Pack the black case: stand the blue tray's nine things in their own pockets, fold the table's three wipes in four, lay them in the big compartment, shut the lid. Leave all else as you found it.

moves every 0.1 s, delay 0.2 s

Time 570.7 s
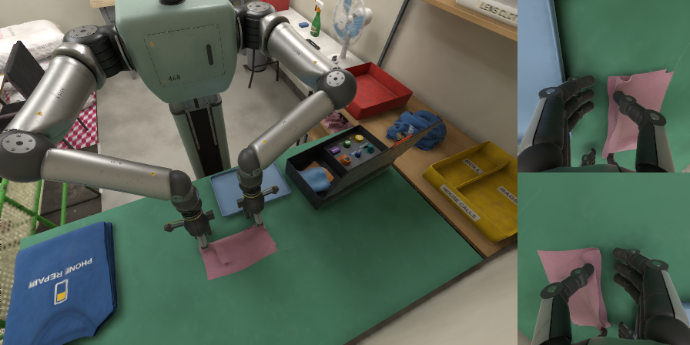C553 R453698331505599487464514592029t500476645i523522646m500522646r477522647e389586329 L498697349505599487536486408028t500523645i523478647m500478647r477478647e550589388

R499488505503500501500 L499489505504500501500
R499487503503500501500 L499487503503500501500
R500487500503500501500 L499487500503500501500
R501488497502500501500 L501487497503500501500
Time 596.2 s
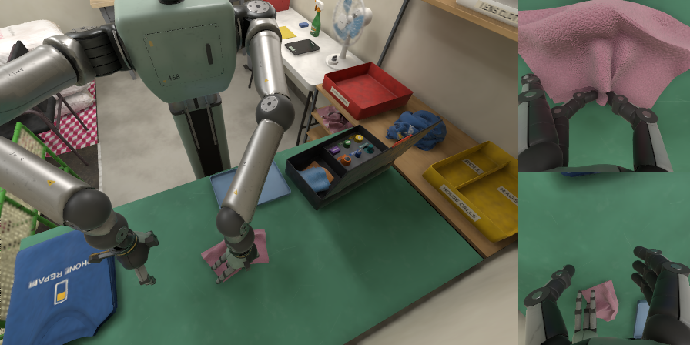C553 R422674304499600501464499593088t500446645i523551647m500552647r477552647e363571333 L489701310499600499592501539008t500510643i523405636m500484644r477405635e511598374

Lr500497498
Li500496496
hold
Lr500499499
hold
L499501502t500499501m500500501
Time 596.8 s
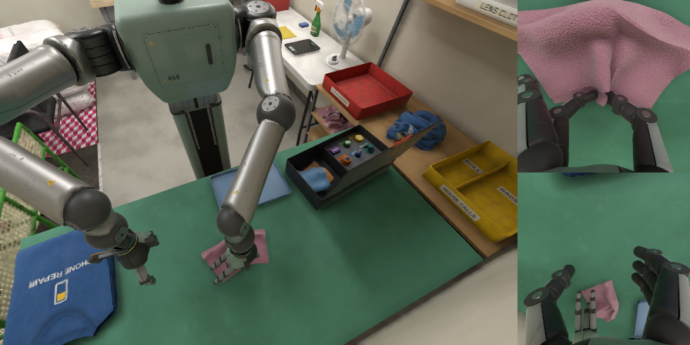C553 R422674304499600501464499593088t500446645i523551647m500552647r477552647e363571333 L489701310499600499592501539008t500510643i523403634m500484645r477400631e512598374

Lt500496499i500498498m500505499r500504503
L500500503t500494498i500502501m500508498r500506505
Lt500493497i500504503m500508497r500506505
L500500502i500503503m500507498r500506505
Lt500494499i500502501m500507498r500507505
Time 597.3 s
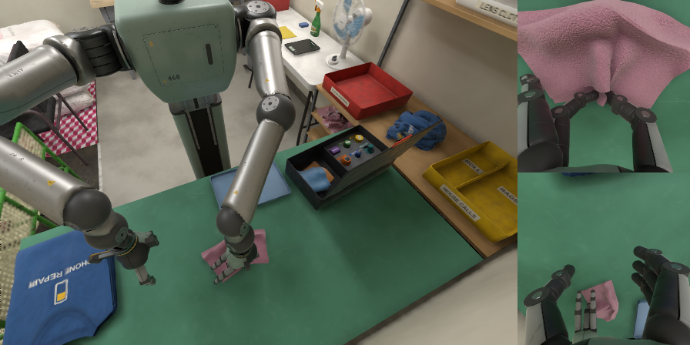C553 R422674304499600501464499593088t500446645i523551647m500552647r477552647e363571333 L489701310499600500592501539005t500508643i523406636m500486645r477402633e512598374

Lt500495499r500507505
Li500503502r500504503
Lt500494498i500505503m500508497r500504502
Li500506503r500501501
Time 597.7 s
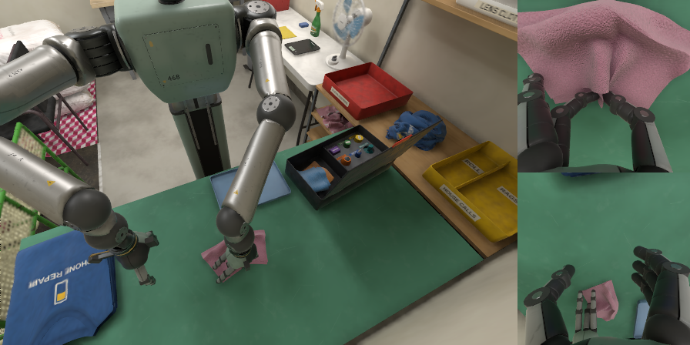C553 R422674304499600501464499593088t500446645i523551647m500552647r477552647e363571333 L489701310499600499592501539002t500507643i523411639m500486645r477410639e512598374

Li500503502
Li500503501r500502501
Li500503502r500501500
Li500502501
